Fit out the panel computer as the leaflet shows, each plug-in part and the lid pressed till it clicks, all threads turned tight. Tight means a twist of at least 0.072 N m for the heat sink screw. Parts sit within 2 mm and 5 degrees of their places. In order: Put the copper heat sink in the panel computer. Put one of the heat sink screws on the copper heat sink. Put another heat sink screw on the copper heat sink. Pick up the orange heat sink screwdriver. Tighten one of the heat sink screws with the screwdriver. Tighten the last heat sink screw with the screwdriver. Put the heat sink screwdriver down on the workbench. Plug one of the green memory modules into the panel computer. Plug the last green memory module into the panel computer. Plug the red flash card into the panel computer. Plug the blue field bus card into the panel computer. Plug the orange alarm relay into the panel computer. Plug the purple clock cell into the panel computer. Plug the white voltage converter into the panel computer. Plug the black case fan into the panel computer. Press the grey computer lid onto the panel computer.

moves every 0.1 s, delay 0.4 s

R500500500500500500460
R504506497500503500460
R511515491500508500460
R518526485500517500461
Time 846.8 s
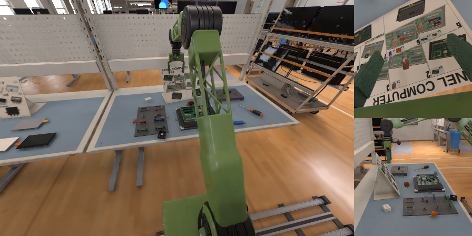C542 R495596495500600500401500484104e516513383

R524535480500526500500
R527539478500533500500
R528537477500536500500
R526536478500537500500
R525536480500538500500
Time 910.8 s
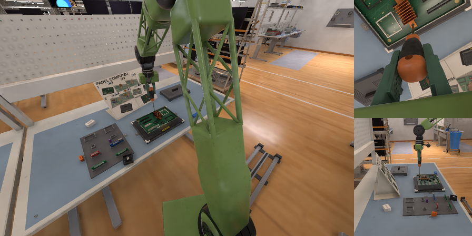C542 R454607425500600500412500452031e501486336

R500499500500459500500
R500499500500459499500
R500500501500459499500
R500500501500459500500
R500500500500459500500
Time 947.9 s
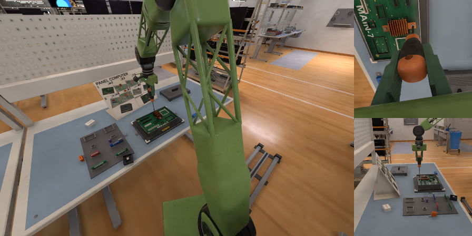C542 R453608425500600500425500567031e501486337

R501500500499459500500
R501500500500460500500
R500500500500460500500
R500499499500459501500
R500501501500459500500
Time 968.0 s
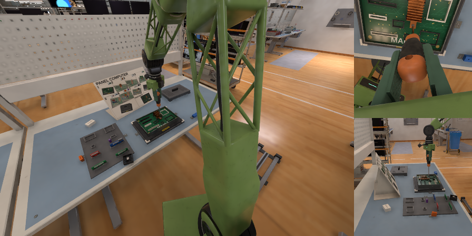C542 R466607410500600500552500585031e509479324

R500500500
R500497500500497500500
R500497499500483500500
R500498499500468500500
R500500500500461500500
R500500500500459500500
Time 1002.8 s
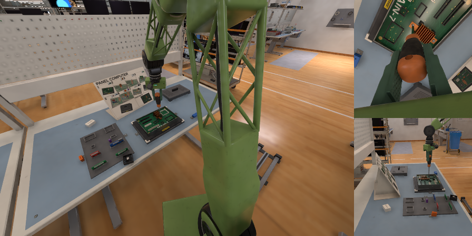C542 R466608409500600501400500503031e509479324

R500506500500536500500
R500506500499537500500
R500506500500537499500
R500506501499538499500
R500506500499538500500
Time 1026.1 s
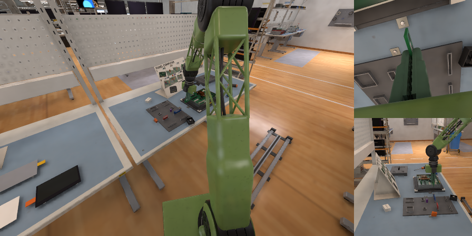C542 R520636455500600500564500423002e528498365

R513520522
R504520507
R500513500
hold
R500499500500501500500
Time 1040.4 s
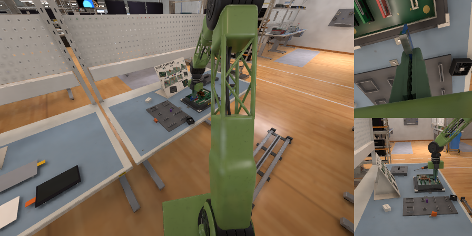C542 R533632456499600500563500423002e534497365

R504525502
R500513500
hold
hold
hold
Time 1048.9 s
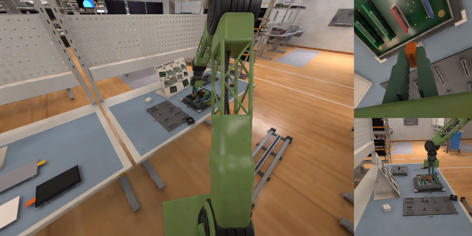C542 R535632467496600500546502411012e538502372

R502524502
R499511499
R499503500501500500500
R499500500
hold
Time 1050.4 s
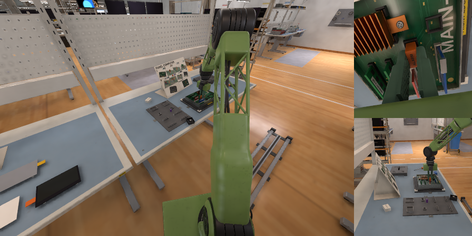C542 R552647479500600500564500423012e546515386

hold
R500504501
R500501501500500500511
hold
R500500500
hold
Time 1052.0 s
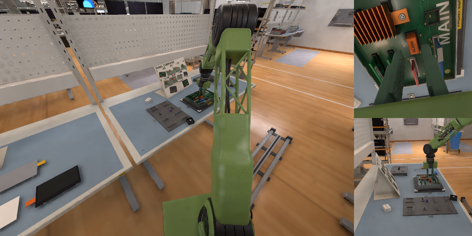C542 R549640477500600500566500425027e544511382

R442503469499477500500
R442504469499477500500
R442505469499478500500
R443505469500480501500
R449508472500484501500
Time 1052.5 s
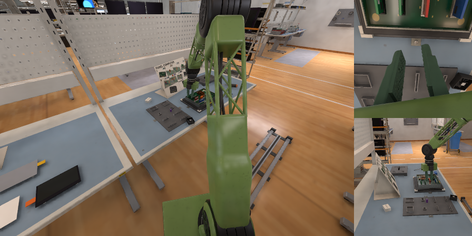C542 R520637462500600501586500449027e529502371

R458512476499489500500
R474517487499494500500
R490519495
R499512500
R500504500
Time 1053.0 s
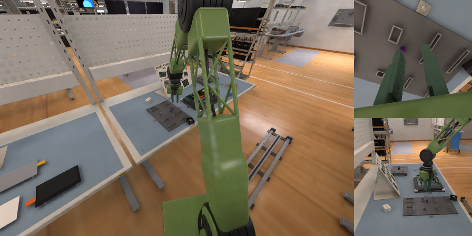C542 R490640446500600501599500485027e512499363

hold
hold
hold
hold
R501512500
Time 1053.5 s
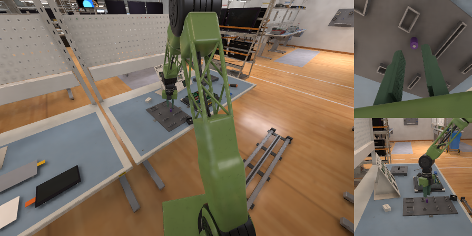C542 R483646442500600500599500490027e507501365

R501523500
R501525501
R501517500
R500509500
hold
hold
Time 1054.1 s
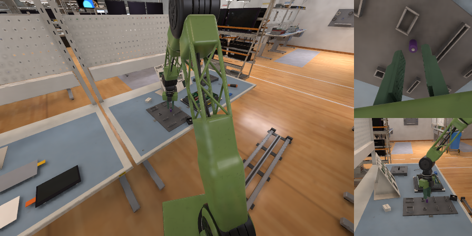C542 R484651442500600500599500490027e507503368

R500500500500500500473
hold
hold
hold
hold
hold
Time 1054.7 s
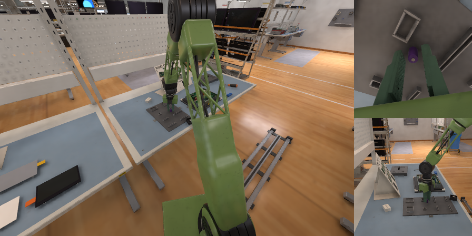C542 R484656442500600500599500490027e506505371

hold
hold
hold
hold
hold
hold
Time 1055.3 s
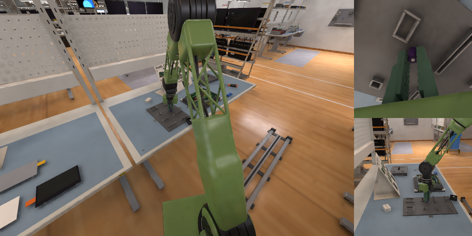C542 R484656442500600500599500490013e506505371

R500486500
R503472501
R518464507501503500500
R534467516500507500500
R549474521500511501500
R557482525500514500500
R562487526500518500500
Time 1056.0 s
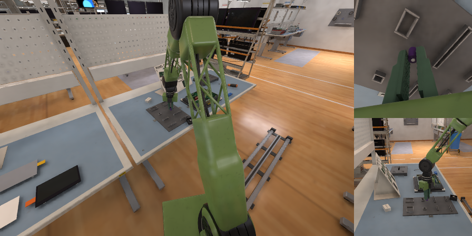C542 R484650443500600500599500490012e507503368

R561489527500520499500
R561489526500520499500
R561489526500520499500
R562489526500520500500
R561490526500520500500
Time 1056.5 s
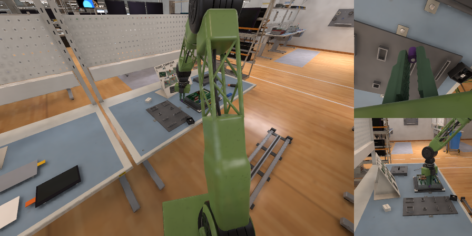C542 R510638454499600500595501468012e524499367

R561494527500518499500
R559499526501515499500
R545516519501510500500
R528531512500506500500
R512533506500503499500
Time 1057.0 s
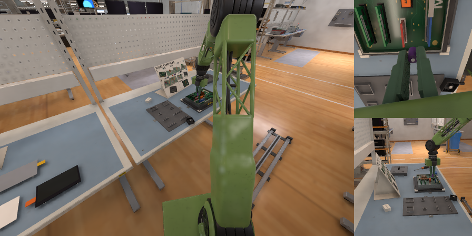C542 R543632468499600499576500435012e541503373

R504525501
R499513499
R499505500
hold
hold
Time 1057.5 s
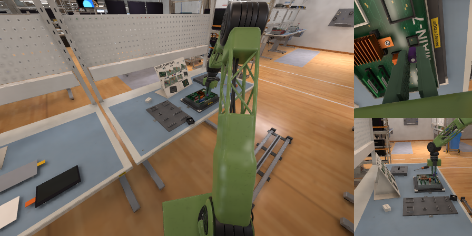C542 R564641476500600499564500423012e552512382

R500502500
R500505500
R500507500
R500507500
R500508500
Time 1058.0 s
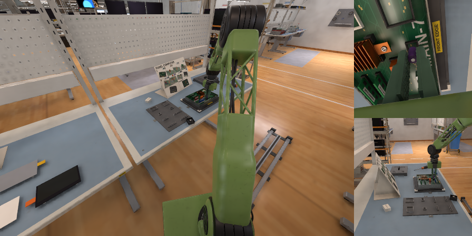C542 R564644476500600500564500423012e553513383

R501510500
R501511499
R501511499
R500509499
hold
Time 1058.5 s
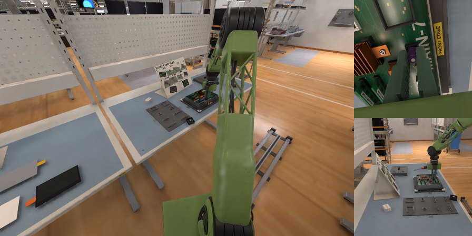C542 R564647476500600500564500423012e553514385

hold
R501504499
R501501499499500499511
hold
R500500500
hold
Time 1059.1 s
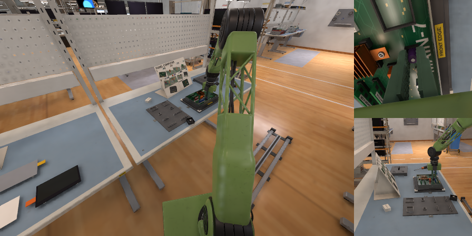C542 R564649476500600501564500423012e553515385

hold
hold
R500488500
R497475500500500500524
R483467499501499500500
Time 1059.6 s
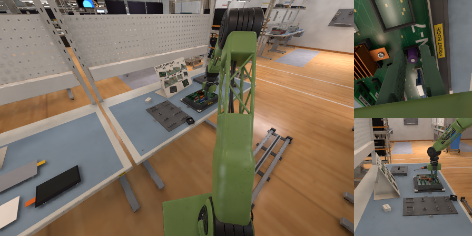C542 R564649476501600500564499423023e553515385

R465470500500498500500
R448480500500496500500
R438491499500495500500
R434499499500495500500
R434500500499494501500
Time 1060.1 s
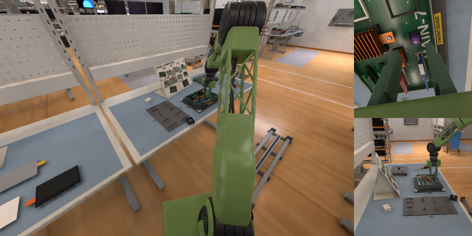C542 R559638476501600500564500423043e550511381

R434501500499493501500
R434501500500493501500
R434502500500492500500
R435503502500492500500
R434505504500492501500
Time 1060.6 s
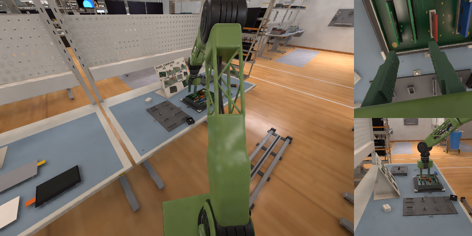C542 R525634476501600500572499430047e533508379

R435505504500492501500
R435507505500493501500
R435509506500493500500
R436509507500493500500
R435510507501493501500
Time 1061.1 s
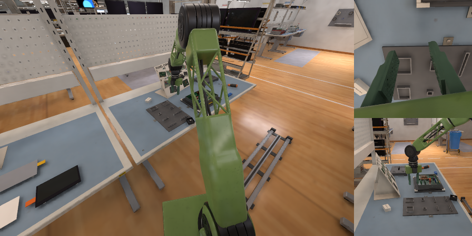C542 R490636477500600500581499441047e514512381

R435510507501494501500
R436509506500495501500
R442510506500495500500
R452510505500496500500
R469513503
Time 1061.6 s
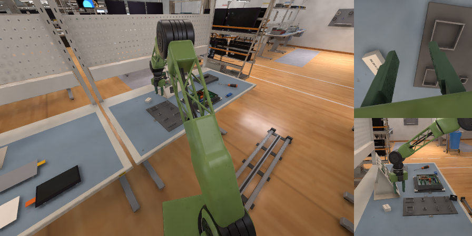C542 R455640481500600500588500453047e494522385

R485514502
R495508501
hold
hold
hold
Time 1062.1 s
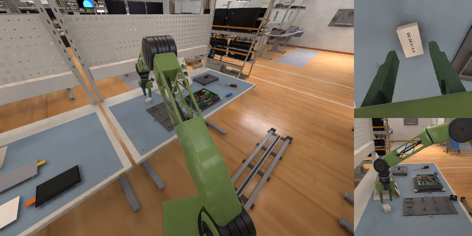C542 R430647483501600499591499458047e477534389

R501511500
R502521500
R502524500
R501517500
R501509500
hold
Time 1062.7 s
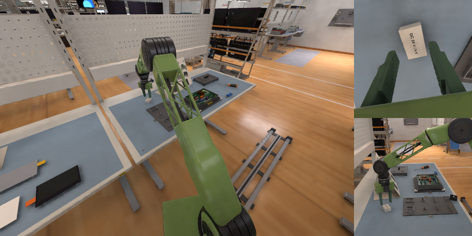C542 R429649484500600500591500458047e476536391

hold
R499500500500500500460
R500500500500500500460
R500500500500500500460
R500499500500500500463
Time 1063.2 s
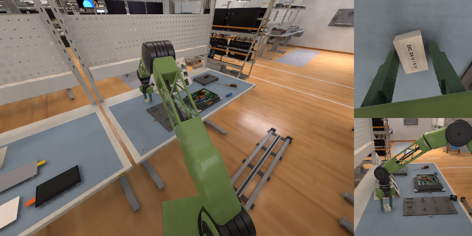C542 R430657484500600500591500458047e476539393

hold
R500500500
hold
hold
hold
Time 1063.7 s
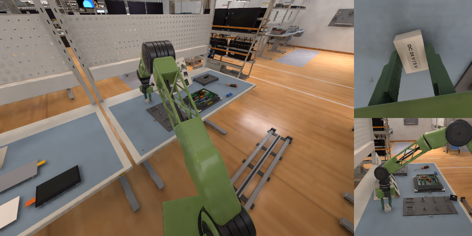C542 R430657484500600500591499458035e476539393

R503487500500501500500
R510474499500504500500
R526464497501514501500
R541464495500524500500
R552466495499532500500
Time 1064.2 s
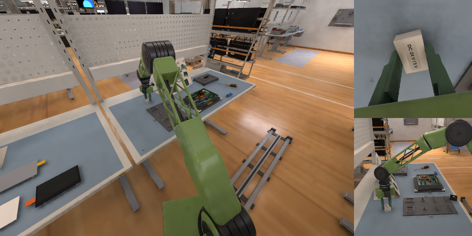C542 R430657483500600500591499458035e476539392

R556471496499536500500
R557479498500538500500
R556485500500539499500
R553493502499539499500
R551497503499539500500
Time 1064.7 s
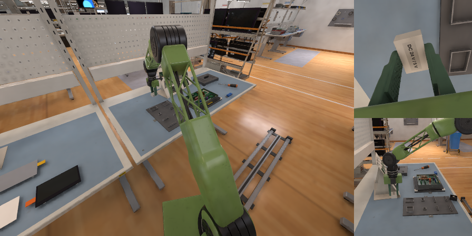C542 R449639482500600500567500426035e487526387

R549498503500540500500
R548499504500540500500
R547500504500539499500
R547501503500539499500
R547499503500539500500
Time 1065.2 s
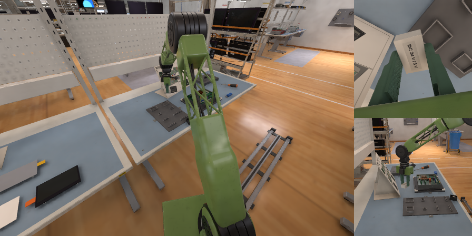C542 R478634482500600500500500400035e504517384

R547499504500539500500
R546500503500539500500
R546500503500539500500
R548499504500539500500
R549500504500539499500
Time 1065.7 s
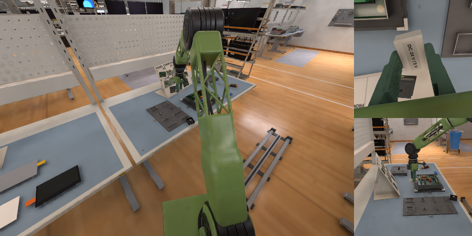C542 R504633484500600500433500426035e518514384

R550500504500539499500
R552500504500539500500
R556500504500540500500
R559500504500539500500
R562501504500538500500
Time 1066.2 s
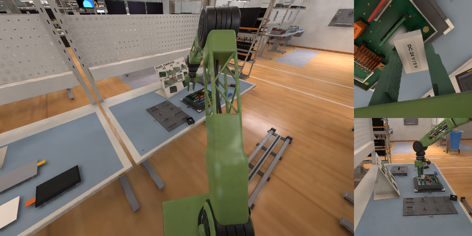C542 R530633485500600500400500490035e532513385

R564503504500535499500
R556511504500528499500
R542519504500520500500
R522522502500510500500
R507519500
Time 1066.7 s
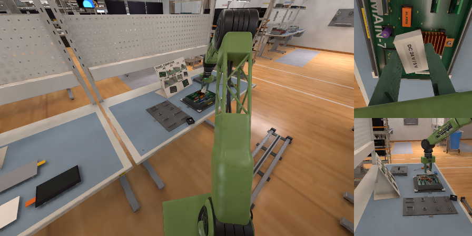C542 R561634488500600500419500559035e549515386

R500512500
R500505500
hold
hold
R500502500
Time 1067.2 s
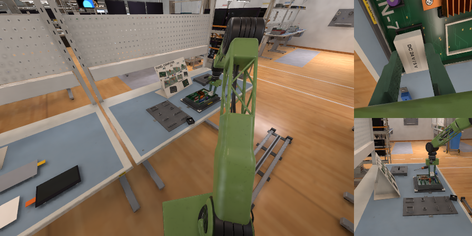C542 R576643489500600500436500577035e560521390

R500505500500501500500
R500507500
R500507500
R500508500
R500509500
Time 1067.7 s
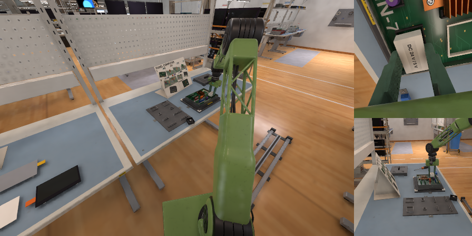C542 R576644489500600500436500577035e560521391

R500510500500500500500
R500508499
R500509499
hold
hold
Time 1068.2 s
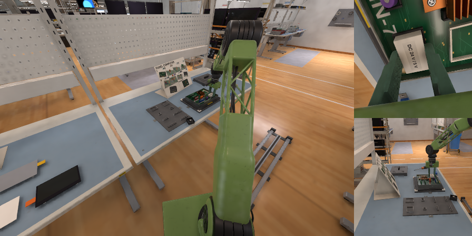C542 R576648489500600500436500577035e560523392

R500504499
R500501499499500500511
R500500499
hold
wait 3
R500486500
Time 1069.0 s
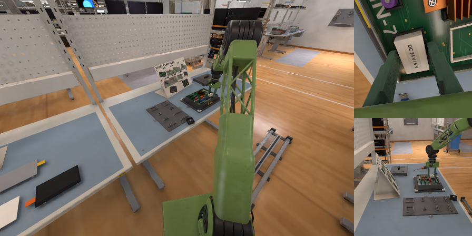C542 R576648489500600500436500577046e560523392

R498472498500499500515
R489465483501495500500
R477470466501490500500
R467480453502483500500
R462492446502477500500
R461500443502473500500
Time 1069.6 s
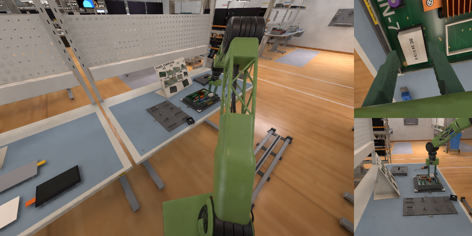C542 R575640487500600500435500576049e559520390

R460501442502470500500
R460501443502468500500
R459501443502467500500
R459501442502468500500
R459502442502469501500
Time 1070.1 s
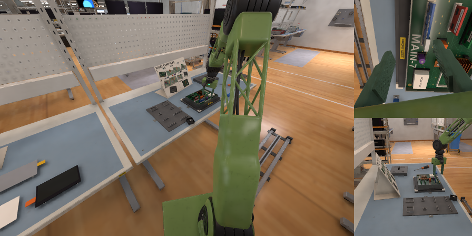C542 R557633461499600504411497546061e549501369

R460503442502471501500
R461506445502475501500
R467515453501481500500
R475525465500487500500
R486528481500493501500
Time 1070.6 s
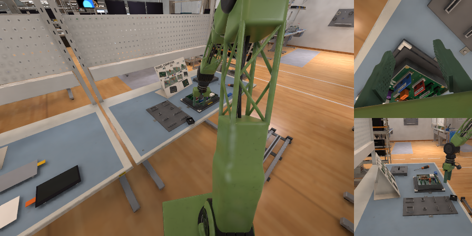C542 R535634430496600508401497488061e539487349

R496524493
R500514499
R500505501499500500500
hold
hold
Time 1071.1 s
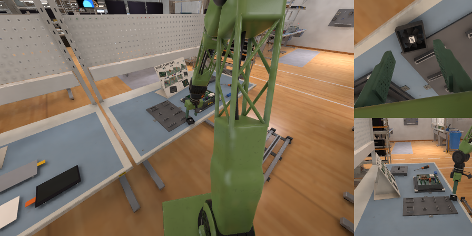C542 R521645411493599509407497462061e532484342

hold
hold
R499510501
R499520501
R499523502
R499517501
